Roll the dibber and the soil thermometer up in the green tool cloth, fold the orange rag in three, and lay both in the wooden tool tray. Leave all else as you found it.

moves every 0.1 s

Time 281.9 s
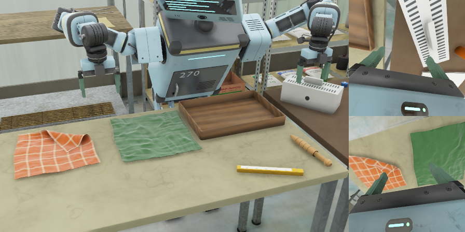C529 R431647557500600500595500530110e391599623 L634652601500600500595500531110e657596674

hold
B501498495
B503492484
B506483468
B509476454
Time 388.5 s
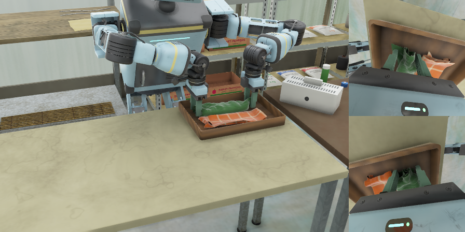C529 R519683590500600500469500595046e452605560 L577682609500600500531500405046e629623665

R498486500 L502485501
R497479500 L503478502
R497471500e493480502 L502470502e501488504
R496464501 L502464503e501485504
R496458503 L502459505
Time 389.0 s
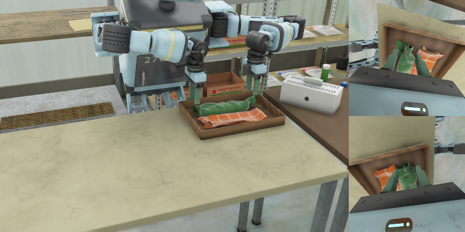C529 R517668590500600500469500595046e449596561 L578667610500600500531500405046e629618667

R495456504 L501456507
R494455506 L501454507
R494458506499500500500 L501457508
R496468504e496481507 L501468506
R498480503 L500480504
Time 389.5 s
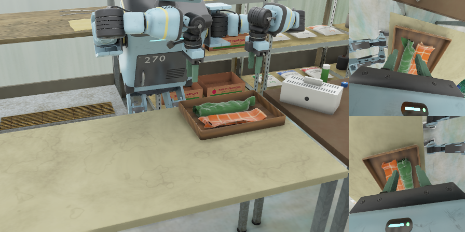C529 R515647593500600500469501595046e444585563 L579645614500600500531500405046e629612669

R499490501 L500490501500499500500
hold
hold
L500501500
hold
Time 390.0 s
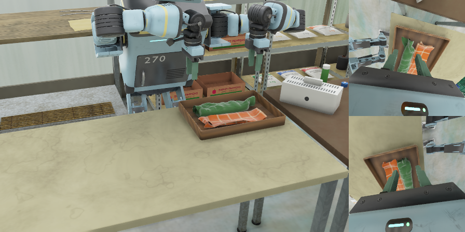C529 R515645593500600500469500595046e443584564 L579644614500600500531500405046e629611668

hold
hold
hold
hold
hold
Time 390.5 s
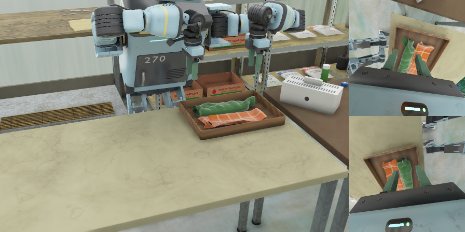C529 R515645593500600500469500595046e444584564 L579644614500600500531500405046e629611668

done
